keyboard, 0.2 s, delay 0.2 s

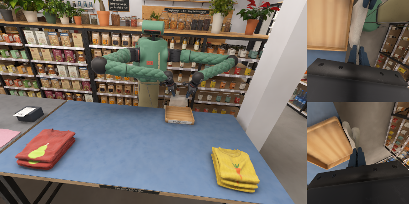R 210 559 1147, 38 89 24, 10 -30 95, 3. L 324 558 1135, -19 93 31, 10 -30 95, 9. Base. Camera 711, 2 49 87, 100 -5 0

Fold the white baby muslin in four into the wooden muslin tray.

R> a1 f7 s13 i1 z2 L> a1 f7 s14 i1 x4
